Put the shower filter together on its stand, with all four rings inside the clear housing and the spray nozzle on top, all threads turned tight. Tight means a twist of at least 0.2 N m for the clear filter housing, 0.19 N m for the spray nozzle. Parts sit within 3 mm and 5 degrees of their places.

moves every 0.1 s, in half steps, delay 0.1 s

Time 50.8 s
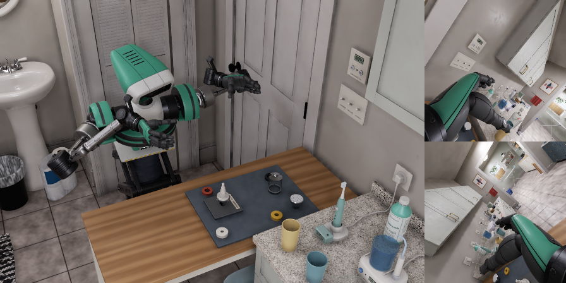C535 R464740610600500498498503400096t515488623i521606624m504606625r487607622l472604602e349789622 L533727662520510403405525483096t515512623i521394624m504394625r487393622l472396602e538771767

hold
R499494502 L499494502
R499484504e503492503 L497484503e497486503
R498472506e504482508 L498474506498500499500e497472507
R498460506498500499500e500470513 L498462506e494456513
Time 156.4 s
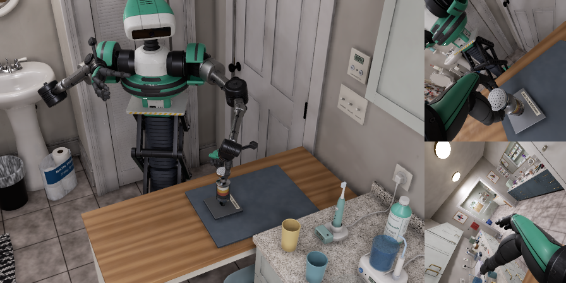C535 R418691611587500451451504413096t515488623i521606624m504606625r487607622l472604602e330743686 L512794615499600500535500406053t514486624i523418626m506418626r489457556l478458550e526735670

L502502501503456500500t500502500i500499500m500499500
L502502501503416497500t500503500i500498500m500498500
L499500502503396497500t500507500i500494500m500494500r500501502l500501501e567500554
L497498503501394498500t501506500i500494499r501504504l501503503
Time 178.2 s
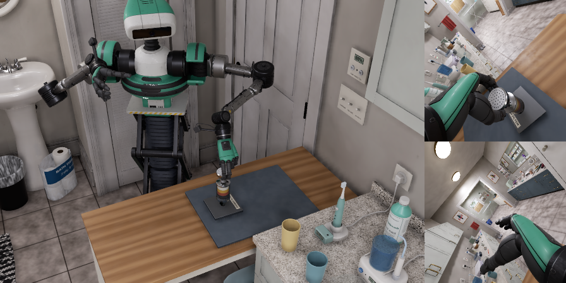C535 R419691611587500451451504413096t515488623i521606624m504606625r487607622l472604602e330743687 L512795616501600500497500600050t516485624i523420625m506421625r490460559l479460553e558733710

L499506504502602504500l500499498
L500508503503602505500
L502506504503602505500r499499499
L502506504502602504500
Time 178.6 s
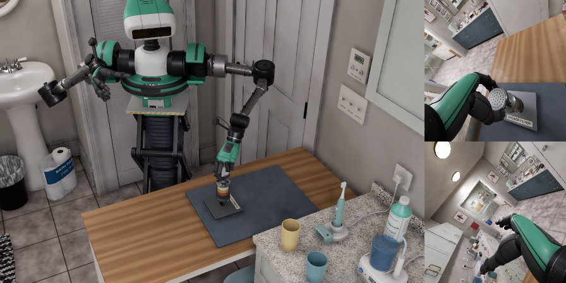C535 R418691611587500451451504413096t515488623i521606624m504606625r487607622l472604602e330743687 L512795615501600500566500575050t515485624i523420625m506421625r490459557l478459551e558733710

L502506504502602504500
L502506504502602504500r500498499l500499499
L502506501502602504500
L503504503502584504500
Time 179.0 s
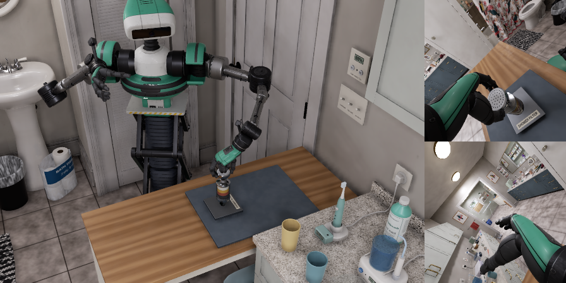C535 R418691610587500451451504413096t515488623i521606624m504606625r487607622l472604602e330743687 L512795615499600498600501509050t514485624i523420625m506421625r490457556l478458551e551736695

L503504503503556503500
L503506503503538503500
L503506503503534503500
L503504503502534501500
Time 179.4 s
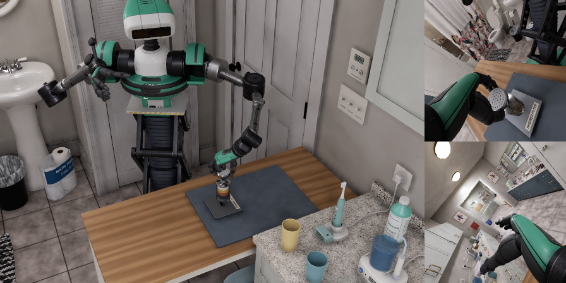C535 R418691611587500451451504413096t515488623i521606624m504606625r487607622l472604602e330743687 L512795615497600499597502477050t514485624i523420625m506420625r490457556l478458550e546737688

L503504503502534501500
L504506501502544501500
L504506501503562503500
L504504501504568501500
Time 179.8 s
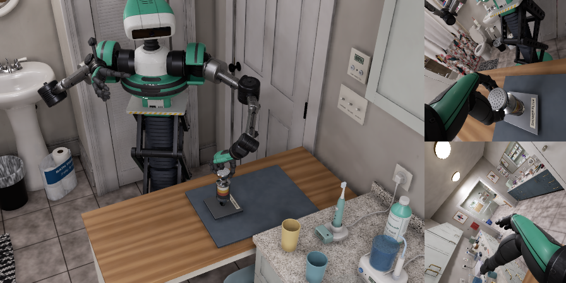C535 R418691611587500451451504413096t515488623i521606624m504606625r487607622l472604602e330743687 L512796615497600499581502442050t514485624i523419625m506420625r490457556l478458550e537739678

L504504501503564500500
L504504501502554501500
L504506501502544501500
L506504502503538500500
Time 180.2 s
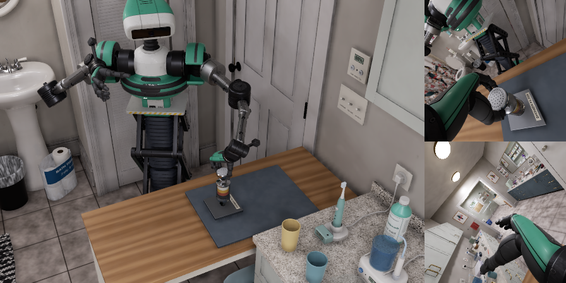C535 R418691611587500451451504413096t515488623i521606624m504606625r487607622l472604602e330743687 L511796615497600500551502414050t517485624i523419625m506421625r490457556l478458550e528739672

L506504502503532500500
L504506501503522500500
L506504499503512500500
hold
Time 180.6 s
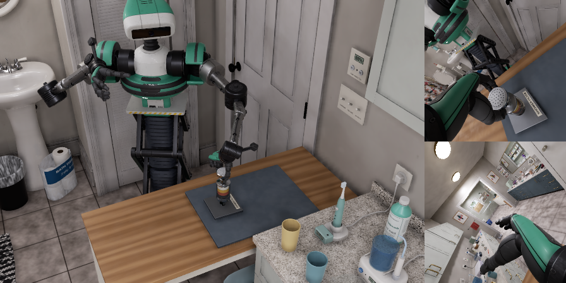C535 R418691611587500451451504413096t515488623i521606624m504606625r487607622l472604602e330743687 L511796615497600501537502407050t519484624i523418625m505421625r490457556l478458550e525738670

hold
L503502500500500500500
hold
hold
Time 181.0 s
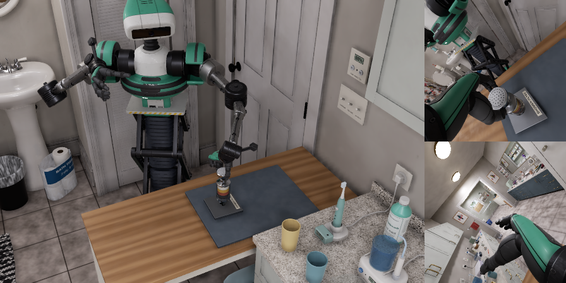C535 R418691611587500451451504413096t515488623i521606624m504606625r487607622l472604602e330743687 L511796615497600500537501407050t519484624i523418625m505421625r490457556l478458550e526738670

hold
L506504499t498482497i500513499m500510498
L506504499504502501500t499493499i500505500m500504499
L506504499t500501500i500499500m500499500
L506502499t500501500i500499500
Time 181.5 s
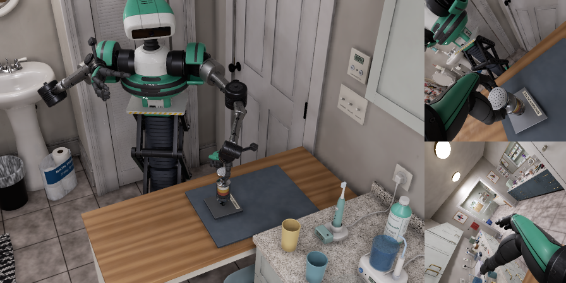C535 R418691611587500451451504413096t515488623i521606624m504606625r487607622l472604602e330743687 L511796615497600501536502407051t519485624i523417626m505420625r490457556l478458550e525738670

L506482502t500502500i500499500m501499500
L505458504501498498500t500503500i500499500m501499500
L500438513500488500500t500505500i500497500m500496500
L494432526500480500500t498511501i501491500m500491500r500501502l500501501e545462531
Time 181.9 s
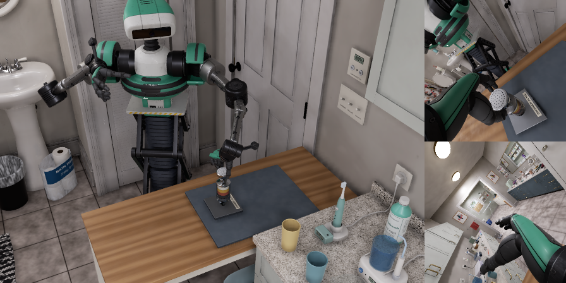C535 R419691610587500451451504413096t515488623i521606624m504606625r487607622l472604602e330743687 L512792615497600502536503407055t519487624i522415626m506418626r490457556l478458550e526735670

L492440545501472498500t497514501i501487500m500487500r500502506l501502505
L489452558501466498500i501491500m501490500r500502504l501503505
L487462567502464501500t498506500i500497500r500502506l501502506
L487470567502464501500r500501505
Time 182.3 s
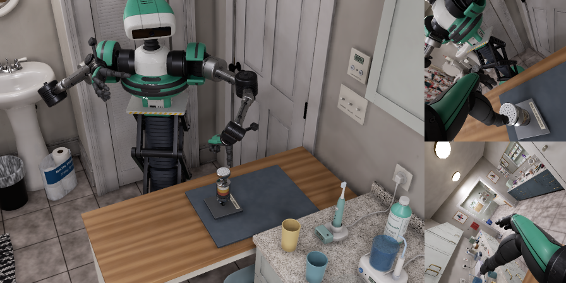C535 R418691611587500451451504413096t515488623i521606624m504606625r487607622l472604602e330743687 L510778625498600501556502417083t516502625i523403626m506405626r490459560l478461555e542729684

L489476558502470501500r500501505l500500503
L491482544502478501500r500500502
L494490523502486501500r500500501l500500502
hold
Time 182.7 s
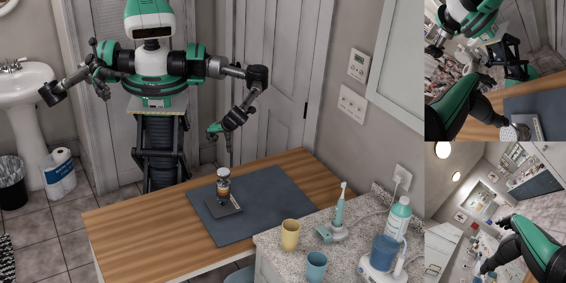C535 R419691611587500451451503413096t515488623i521606624m504606625r487607622l472604602e330743687 L508774636497600501571503429084t516503625i523404626m506404626r490460565l478461558e550729693

L500500500
hold
hold
hold
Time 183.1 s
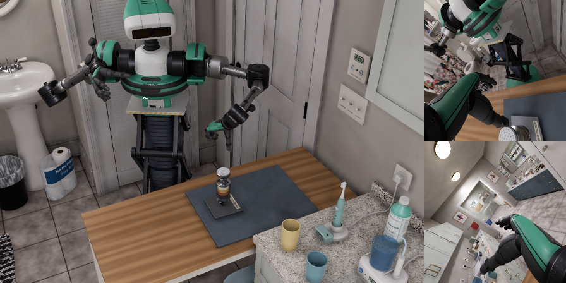C535 R418691610587500451451504413096t515488623i521606624m504606625r487607622l472604602e330743687 L508774637497600501572503431084t516503625i523404626m506404626r490460566l478461560e550729694

hold
hold
hold
hold
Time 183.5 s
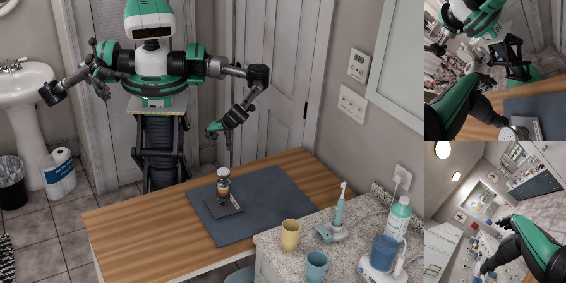C535 R418691611587500451451504413096t515488623i521606624m504606625r487607622l472604602e330743687 L508774637497600501572503431084t516503625i523404626m506404626r490460566l478461560e550729694

hold
hold
hold
hold
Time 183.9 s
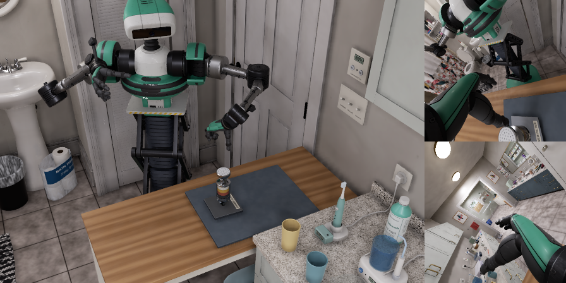C535 R418691611587500451451504413096t515488623i521606624m504606625r487607622l472604602e330743687 L508774637497600501572503431084t516503625i523404626m506404626r490460566l478461560e550729694

done
